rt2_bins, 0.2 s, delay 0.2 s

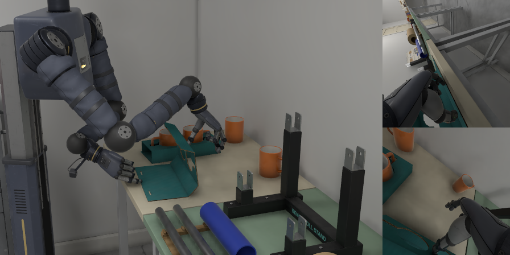R 521 1 967, -24 -9 -97, 91 33 -26, 96, tips 15 -8 124, 24 102 125, 6 102 125, -10 41 66, -21 39 60. L 284 -41 864, 71 53 -46, -54 83 13, 47, tips 15 -4 123, 12 -89 124, 6 -43 74, -10 -40 66, -22 -39 60. Base. Camera 645 -1746 1622, -9 94 -32, 100 10 0

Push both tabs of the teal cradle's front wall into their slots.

0 109 121 120 125 133 128 1 128 128 128 128 128 128 128 128 128 128 128 128 128 128 128 128 128 128 128 128 128 130 128 128 128 129 128 128 128 128 128 128 128 128 128 128 128 128 128 128
